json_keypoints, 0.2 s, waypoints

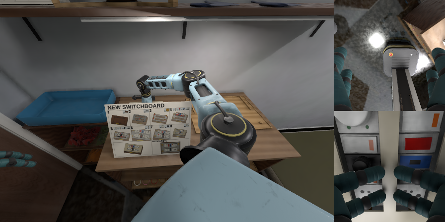R 530 -445 60, 0 0 -100, 62 -78 0, 9, tips 19 -12 108, 19 13 109, -19 13 108, -19 -13 108. L 522 142 271, 0 0 -100, 0 -100 0, 112, tips 19 66 131, 19 -66 131, -19 -66 131, -19 66 131. Base. Head -54 46. Camera 102 -67 624, 40 -57 -72, -81 -58 0
{"right": {"points": [530.3, -445.2, 179.5, 521.1, -434.0, 59.5, 539.2, -456.8, 59.5], "thumb": [18.6, -12.4, 108.3], "index": [18.6, 12.9, 108.5], "middle": [-18.6, 12.8, 108.5], "ring": [-18.6, -12.5, 108.4]}, "left": {"points": [522.7, 141.4, 391.4, 522.5, 75.8, 271.3, 522.4, 207.5, 271.5], "thumb": [18.6, 66.1, 131.0], "index": [18.6, -66.1, 131.0], "middle": [-18.6, -66.1, 131.0], "ring": [-18.6, 66.1, 131.0]}, "base": [0.0, 0.0, 0.000], "head": [-0.949, 0.799]}

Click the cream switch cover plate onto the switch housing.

{"right": {"points": [531.7, -444.8, 175.7, 525.4, -437.1, 55.7, 537.9, -452.8, 55.8], "thumb": [18.6, -5.5, 103.4], "index": [18.6, 2.4, 101.0], "middle": [-18.6, 2.3, 101.0], "ring": [-18.6, -2.6, 100.5]}, "left": {"points": [522.6, 141.4, 391.3, 522.4, 75.8, 271.2, 522.3, 207.5, 271.5]}, "base": [0.1, 0.0, 0.000], "head": [-0.946, 0.799]}
